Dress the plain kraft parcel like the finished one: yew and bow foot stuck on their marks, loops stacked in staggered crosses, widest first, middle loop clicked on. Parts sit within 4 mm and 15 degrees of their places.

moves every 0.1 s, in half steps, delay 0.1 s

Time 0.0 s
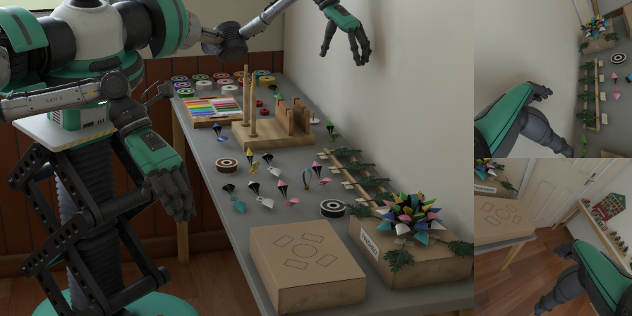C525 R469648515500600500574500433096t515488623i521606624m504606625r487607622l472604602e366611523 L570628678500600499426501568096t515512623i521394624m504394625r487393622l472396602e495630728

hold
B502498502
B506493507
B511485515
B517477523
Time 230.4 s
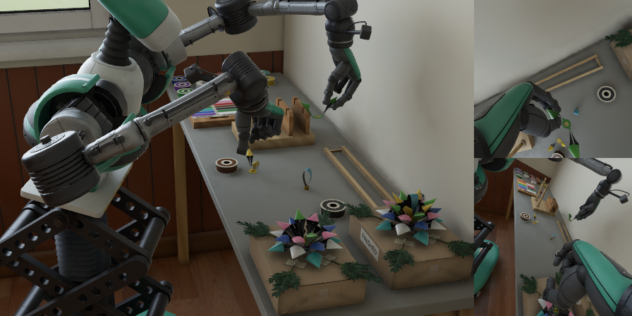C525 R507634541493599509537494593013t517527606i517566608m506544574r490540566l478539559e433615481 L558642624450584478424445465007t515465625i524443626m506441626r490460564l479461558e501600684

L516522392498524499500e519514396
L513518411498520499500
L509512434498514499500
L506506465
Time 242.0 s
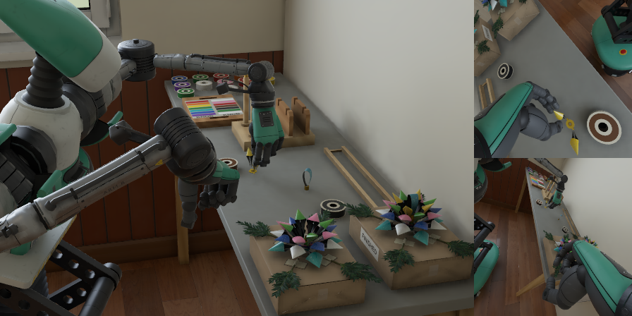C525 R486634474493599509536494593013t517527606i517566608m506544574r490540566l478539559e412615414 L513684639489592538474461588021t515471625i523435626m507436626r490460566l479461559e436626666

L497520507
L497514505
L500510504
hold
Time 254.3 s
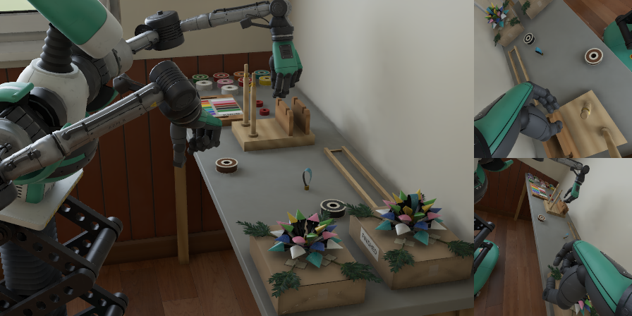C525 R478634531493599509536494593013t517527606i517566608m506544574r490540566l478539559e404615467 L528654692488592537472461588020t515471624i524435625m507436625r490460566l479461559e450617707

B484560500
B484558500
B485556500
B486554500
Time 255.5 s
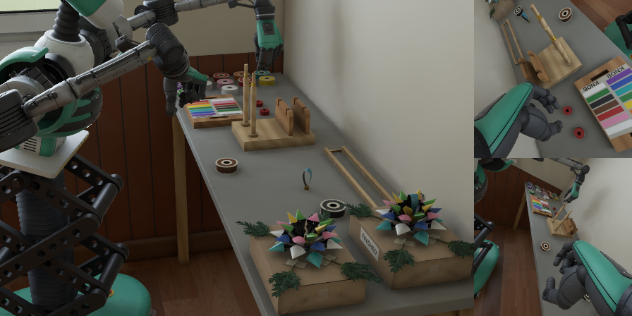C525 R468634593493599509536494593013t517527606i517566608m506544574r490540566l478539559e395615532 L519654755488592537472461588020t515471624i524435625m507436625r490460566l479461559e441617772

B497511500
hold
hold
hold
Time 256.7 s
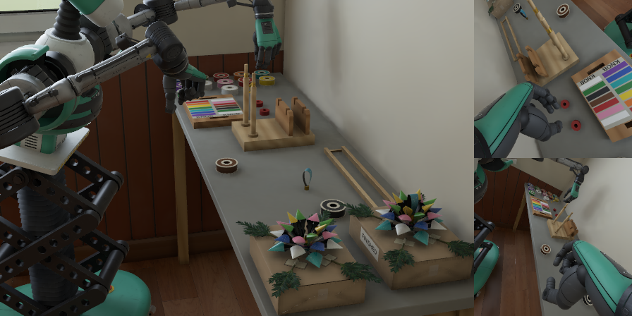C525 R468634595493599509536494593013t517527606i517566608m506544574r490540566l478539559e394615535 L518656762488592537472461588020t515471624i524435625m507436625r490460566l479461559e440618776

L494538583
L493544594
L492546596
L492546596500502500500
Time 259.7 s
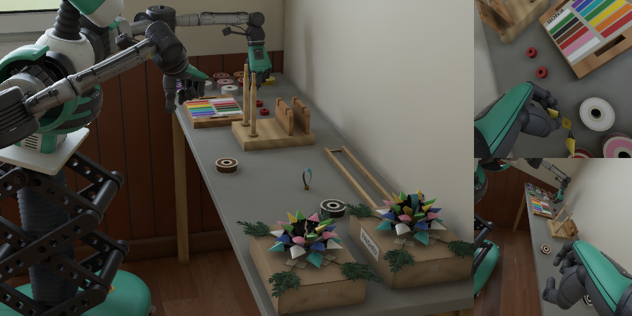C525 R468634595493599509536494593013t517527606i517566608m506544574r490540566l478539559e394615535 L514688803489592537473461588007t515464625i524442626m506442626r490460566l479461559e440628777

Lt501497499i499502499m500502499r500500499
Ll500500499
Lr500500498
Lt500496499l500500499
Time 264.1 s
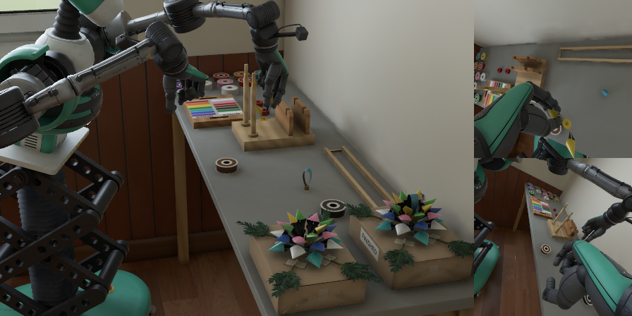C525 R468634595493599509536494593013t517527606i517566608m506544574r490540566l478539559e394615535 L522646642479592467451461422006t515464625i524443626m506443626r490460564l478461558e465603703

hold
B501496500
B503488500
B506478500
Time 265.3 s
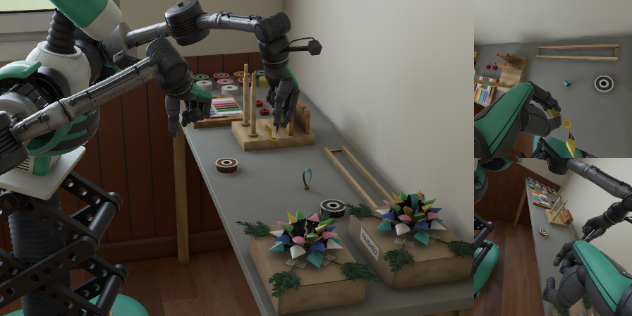C525 R474634555493599509536494593013t517527606i517566608m506544574r490540566l478539559e401615491 L527646602480592467451461422006t515464625i524443626m506443626r490460564l478461558e471603660

B517430501
B517430501
B517431500
B516434500
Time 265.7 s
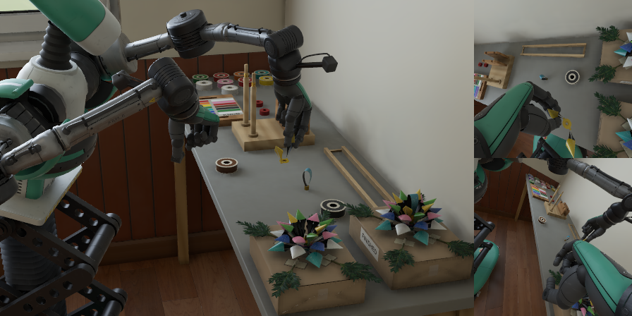C525 R478634525493599509535494593013t517527606i517566608m506544574r490540566l478539559e405615461 L531646572480592467451461422006t515464625i524443626m506443626r490460564l478461558e475603630

B515438501
B514444501
B513450501
B511457500
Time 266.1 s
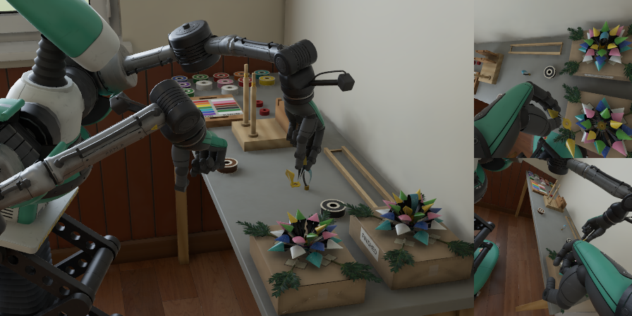C525 R482634499493599509535494593013t517527606i517566608m506544574r490540566l478539559e409615436 L535646546480592467451461422006t515464625i524443626m506443626r490460564l478461558e478603605

B509464500
B506472500
B504481500
B502491500
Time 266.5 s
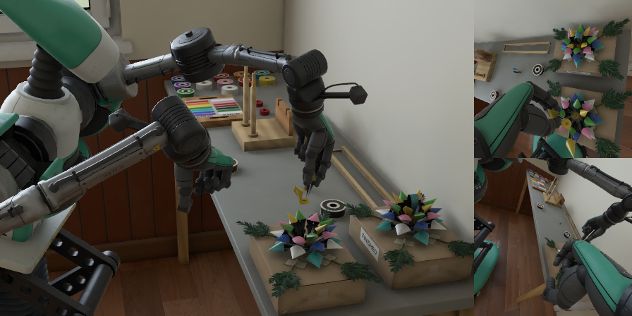C525 R484634484493599509535494593013t517527606i517566608m506544574r490540566l478539559e410615424 L537646532480592467451461422006t515464625i524443626m506443626r490460564l478461558e480603593

hold
hold
L498518508
L496538505
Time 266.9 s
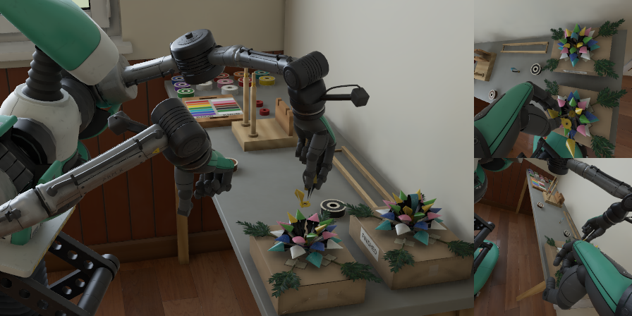C525 R484634484493599509535494593013t517527606i517566608m506544574r490540566l478539559e410615423 L537646532480592467451461422006t515464625i524443626m506443626r490460564l478461558e480603593

L496548503500502500500
L498546504
L498536504
L499524502
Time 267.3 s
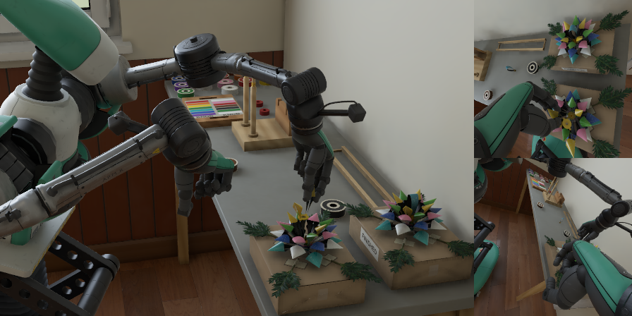C525 R484634484493599509535494593013t517527606i517566608m506544574r490540566l478539559e410615423 L536656532479592467451461422006t515464625i524443626m506443626r490460564l478461558e482607596

L500512500
hold
hold
hold
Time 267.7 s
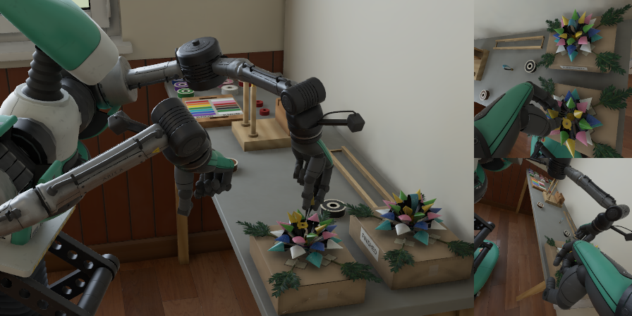C525 R484634484493599509535494593013t517527606i517566608m506544574r490540566l478539559e410615423 L537658532479592467451461422006t515464625i524443626m506443626r490460564l478461558e482608597

L506508496512506494500
L511518492522510491500
L507522490520510490500
L503518493512506493500
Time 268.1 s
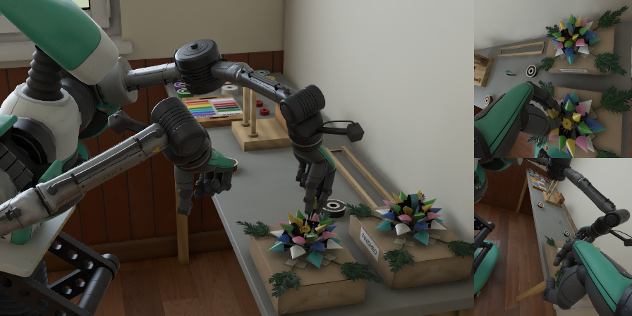C525 R484634484493599509535494593013t517527606i517566608m506544574r490540566l478539559e410615423 L538661532482596478445472421006t515464625i524443626m506443626r490460564l478461558e482609591

L500514500506502496500
L497510501
L497506501
L497504501
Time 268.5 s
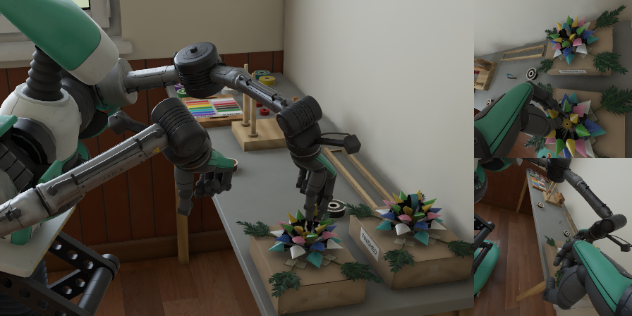C525 R484634484493599509535494593013t517527606i517566608m506544574r490540566l478539559e410615423 L538664532484597481444475421006t515464625i524443626m506443626r490460564l478461558e482609590

L497504501
L499504502
hold
L500502500
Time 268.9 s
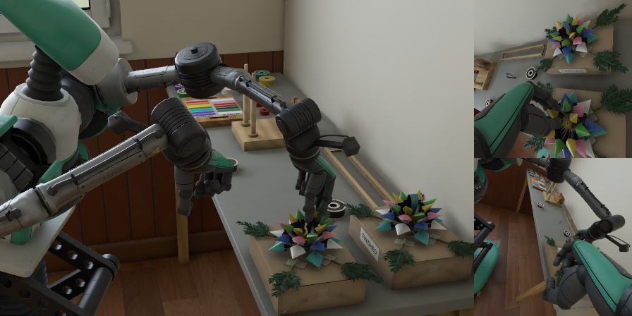C525 R484634484493599509535494593013t517527606i517566608m506544574r490540566l478539559e410615423 L538665532484597481444475421006t515464625i524443625m506443626r490460564l478461558e482610591

hold
hold
hold
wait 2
L498498499
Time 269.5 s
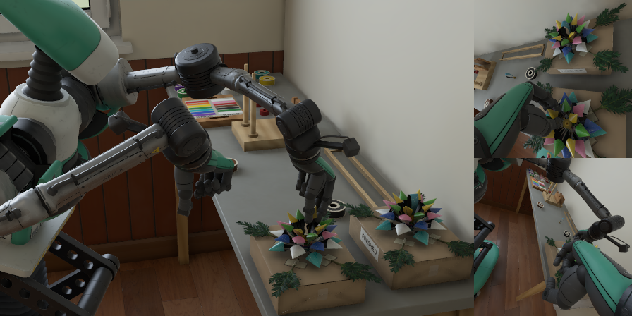C525 R484634484493599509535494593013t517527606i517566608m506544574r490540566l478539559e410615423 L538665532484597481444475421006t515464625i524443625m506443626r490460564l478461558e482610590

hold
hold
hold
L501500503496498503500
L503500504495498506500t500497499i500501500m500501499l500500499
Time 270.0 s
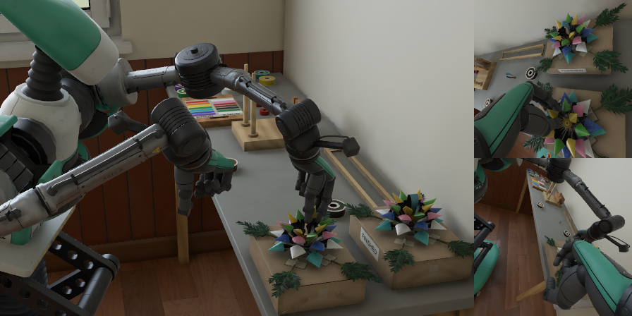C525 R484634484493599509535494593013t517527606i517566608m506544574r490540566l478539559e410615423 L538665531484597481444475421006t515464625i524443625m506443626r490460564l478461558e482610591

L503500504495498506500t500499500i500501500m500501500l500500499
Lt500501500i500499500m500499500l500500501
Lt500502500m500499500l500500501
Lt500502500i500498500m500498500
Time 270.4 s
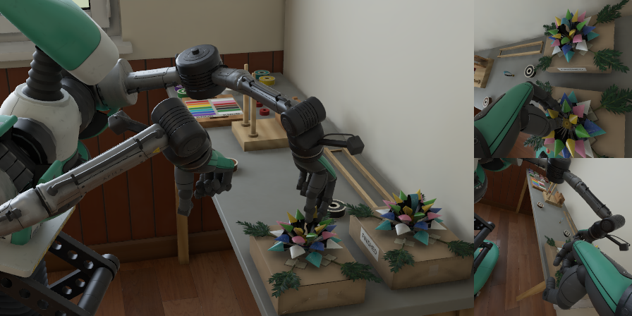C525 R484634484493599509535494593013t517527606i517566608m506544574r490540566l478539559e410615423 L538665532481596478446471421008t515465625i524442626m506442626r490460564l478461558e482611591

Lt500503500i500497500m500497500
L500500500t500504500i500495500m500495500r500500501
Ll501500501
Lr500500501
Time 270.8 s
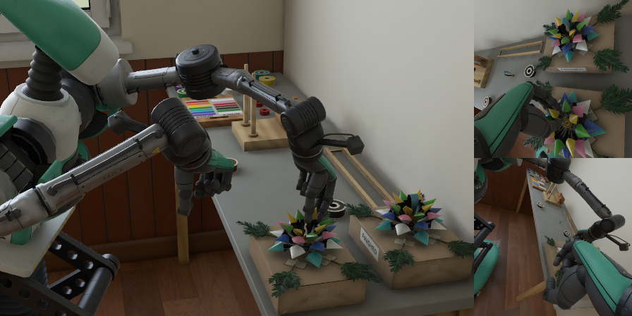C525 R484634484493599509535494593013t517527606i517566608m506544574r490540566l478539559e410615423 L538665532481596478446471421016t514469625i524438626m506438626r490460565l478461558e482611591

Lt501500500r500500501
hold
hold
hold
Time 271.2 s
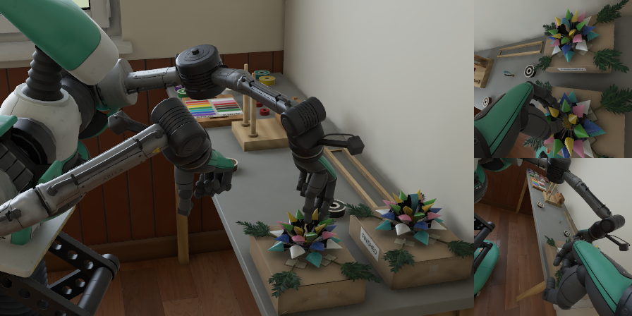C525 R484634484493599509535494593013t517527606i517566608m506544574r490540566l478539559e410615423 L538665532481596478446471421018t515470625i524437626m506437626r490460566l479461559e482611591

hold
hold
hold
hold
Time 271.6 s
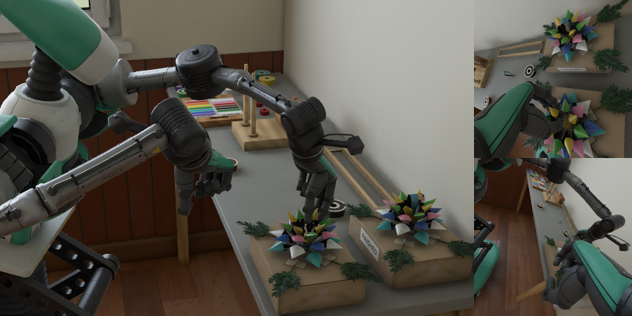C525 R484634484493599509535494593013t517527606i517566608m506544574r490540566l478539559e410615423 L538665532481596478446471421018t515469625i524437626m506437626r490460566l479461559e482611591

hold
hold
hold
hold
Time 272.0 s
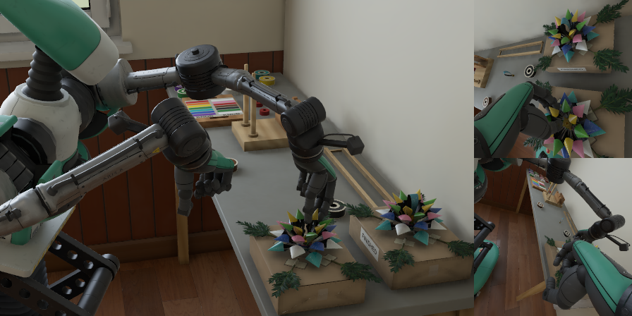C525 R484634484493599509535494593013t517527606i517566608m506544574r490540566l478539559e410615423 L538665532481596478446471421018t515469625i524437626m506437626r490460566l479461559e482611591

hold
hold
hold
hold
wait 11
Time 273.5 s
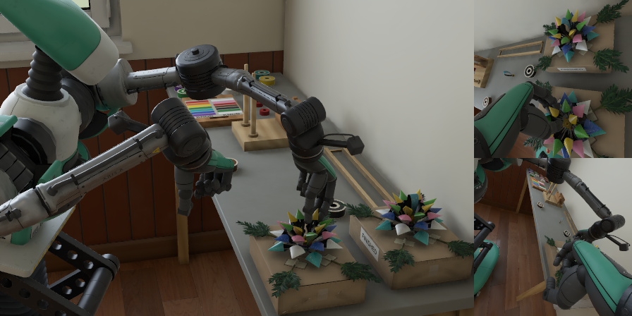C525 R484634484493599509535494593013t517527606i517566608m506544574r490540566l478539559e410615423 L538665532481596478446471421018t515469625i524437626m506437626r490460566l479461559e482611591

hold
hold
hold
hold
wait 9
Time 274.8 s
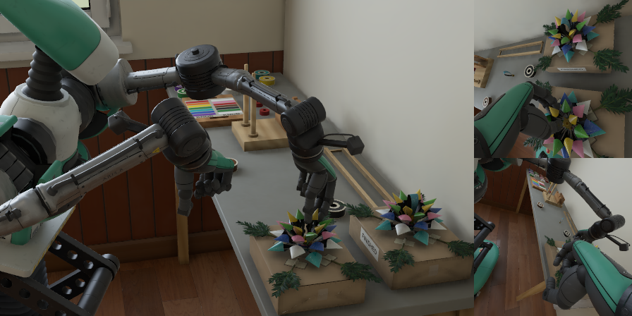C525 R484634484493599509535494593013t517527606i517566608m506544574r490540566l478539559e410615423 L538665532481596478446471421018t515469625i524437626m506437626r490460566l479461559e482611591

hold
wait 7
L503490508e499490502
L508482515e497484505
L513470524
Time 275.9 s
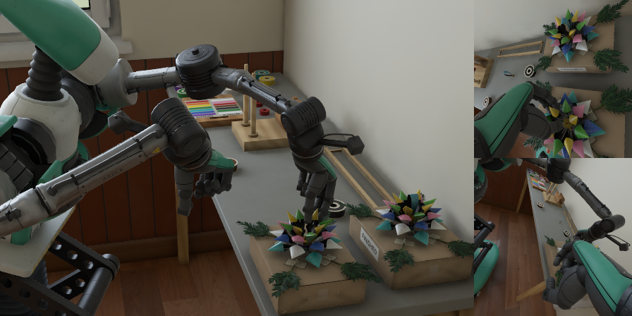C525 R484634484493599509535494593013t517527606i517566608m506544574r490540566l478539559e410615423 L539664533481596478446471421018t515469625i524437626m506437626r490460566l479461559e482609591

L516466527
L519462529
L518462528
L512462521
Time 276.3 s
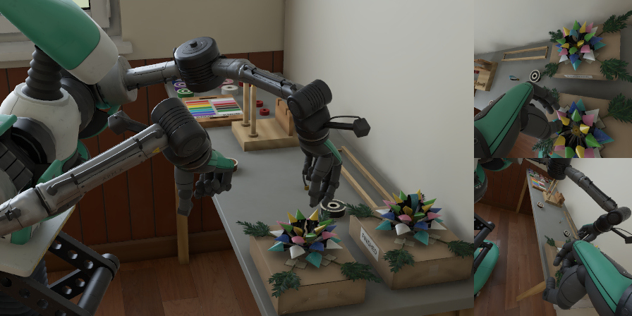C525 R484634484493599509535494593013t517527606i517566608m506544574r490540566l478539559e410615423 L542658537481596478446471421018t515469625i524437626m506437626r490460566l479461559e482607593

L507466514
L504478506
hold
hold
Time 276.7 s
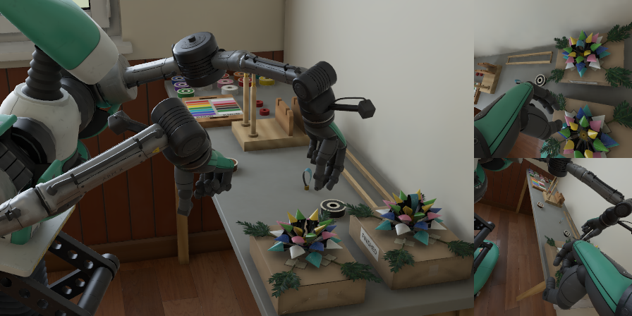C525 R484634484493599509535494593013t517527606i517566608m506544574r490540566l478539559e410615423 L544651541481596478446471421018t515469625i524437626m506437626r490460566l479461559e481605594

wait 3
Lt500504500i500494501m500504497
Lt500517502i498480503m499515485
Lt500532501i497468501m499520467
Lt500536498i494467497m499514457
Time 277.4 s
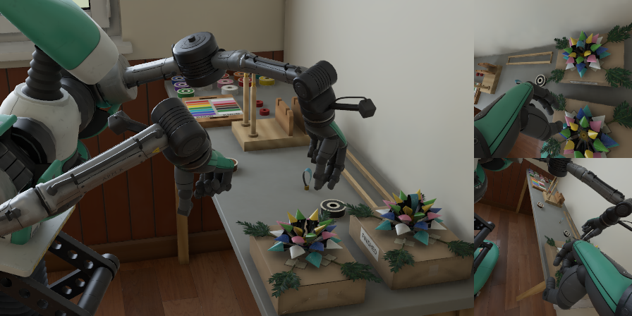C525 R484634484493599509535494593013t517527606i517566608m506544574r490540566l478539559e410615423 L544651541481596478446471421030t515480626i523422628m506448615r490460566l479461559e481605594

Lt500526496i494478495m501504468
Li495490497m501499484
Lm501499495
hold
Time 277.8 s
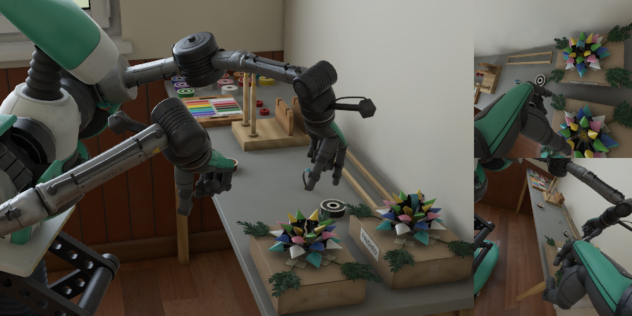C525 R484634484493599509535494593013t517527606i517566608m506544574r490540566l478539559e410615423 L544651541481596478446471421070t515512623i516395624m506457576r490460566l479461559e481605594

L498500504t500498501i499502501m500500499
L500502518503508499500t500492501i499508501
L502506534504516497500t500489501i499511501
L502510552503524495500t500487501i500511500
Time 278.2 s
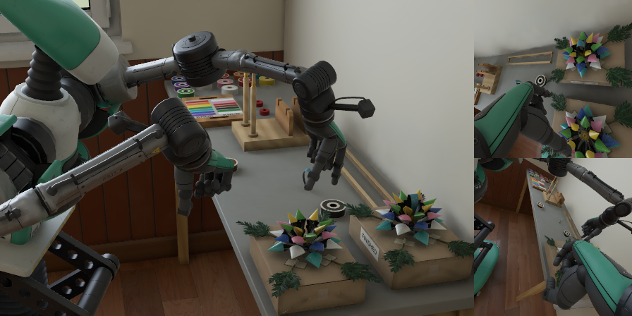C525 R484634484493599509535494593013t517527606i517566608m506544574r490540566l478539559e410615423 L544652543480596480443472423064t515508624i515402626m506457574r490460566l479461559e481604598

L503512563503530495500e499490581
L503512572505536494500i500508500
L502514579505538494500t500496498i500512500
L501516582503540493500t500492499i500511500
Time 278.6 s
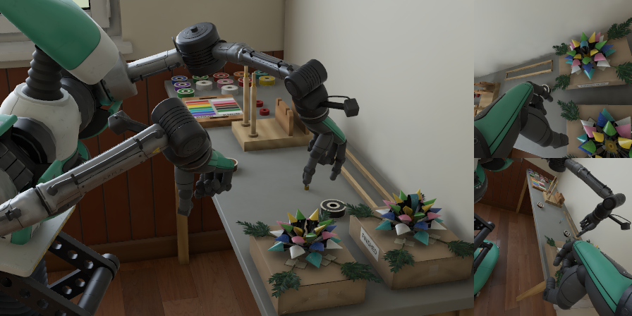C525 R484634484493599509535494593013t517527606i517566608m506544574r490540566l478539559e410615423 L544655557481597487426477437046t515496625i515413626m506457574r490460566l479461559e480603617

L502518585504540491500t500489500i500510500
L502516585504540491500t500488500i500505500e471508595
L502516585503540493500t500489500i500506500e466510590
L502516585502540492500t500495500i500502500e460516589
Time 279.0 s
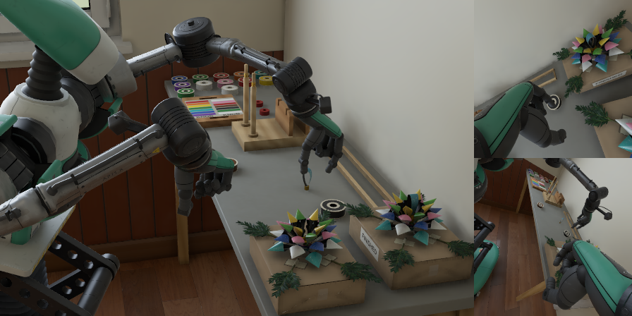C525 R484634484493599509535494593013t517527606i517566608m506544574r490540566l478539559e410615423 L544659575484599495410483461028t515484624i515425626m506457574r490460566l479461559e474605636

L502518585502540490500t500502500i500505499m500500499r500500499e454520587
L501518587502540490500t500501500i500503500m500499500r500500501e451524581
L501518587500540491500t500499500i500502500r500500501e446528576
L501518587499540493500t500497500i500501500m500500499r500500499l500500499e445532569
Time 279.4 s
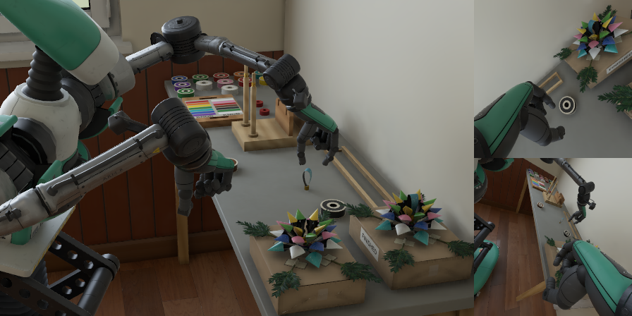C525 R484634484493599509535494593013t517527606i517566608m506544574r490540566l478539559e410615423 L545663593490599500401490489024t515482624i515429625m506456574r490460566l479461559e464610654

L500518584499542493500m500500501r499500500l500500501e441530563
L500518580498546490500t500498500i500502500m500500501l500500501
L500518575498546490500t500498500i500502500m500500499r500500499l500500499
L499520566497538492500i500501500m500501500r500499500l501500500
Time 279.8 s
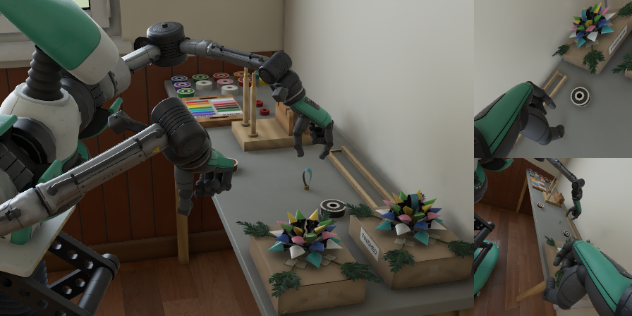C525 R484634484493599509535494593013t517527606i517566608m506544574r490540566l478539559e410615423 L545666610496600501402496520021t515479624i515430625m506456574r490460566l479461560e453617665

L501518558498526495500t500498500i500499500m500500501
L501522545499514497500m500500501r500500501l500500501
L501526529
L499526515
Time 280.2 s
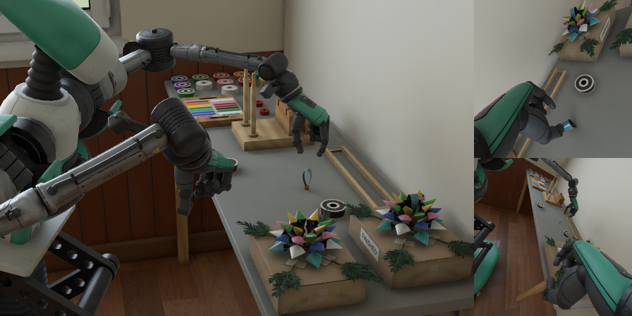C525 R484634484493599509535494593013t517527606i517566608m506544574r490540566l478539559e410615423 L545671621500600500407500536019t515477624i516430625m506457574r490460566l479461560e448621668

L499520506
hold
hold
hold
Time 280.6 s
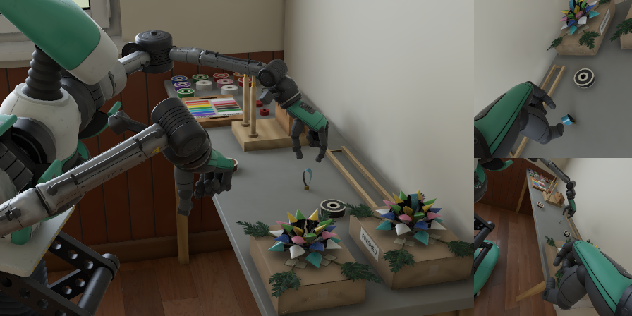C525 R484634484493599509535494593013t517527606i517566608m506544574r490540566l478539559e410615423 L545674622500600500407500536019t515477624i516430625m506457574r490460566l478461560e447621669

L501500498
L499504497
L497518496500504500500
L494534495500506500500
L495538497
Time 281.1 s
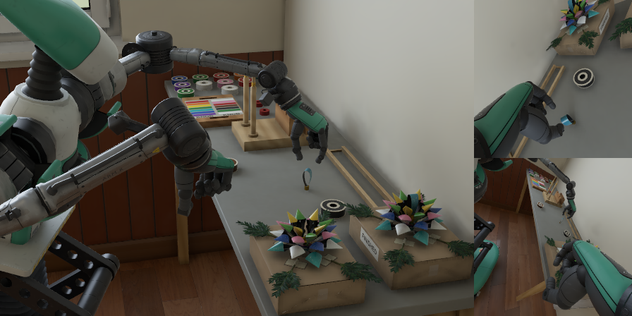C525 R484634484493599509535494593013t517527606i517566608m506544574r490540566l478539559e410615423 L545677621500600500407500538019t515477624i516430625m506457574r490460566l478461560e448622669

L498532499
L500524500
L500520500
L500516500
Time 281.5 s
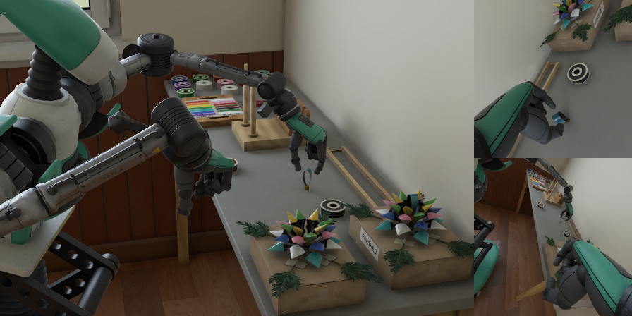C525 R484634484493599509535494593013t517527606i517566608m506544574r490540566l478539559e410615423 L545683621500600500408500538019t515477624i516430625m506457574r490460566l478461560e448624669

L500512500
L500506500
hold
hold
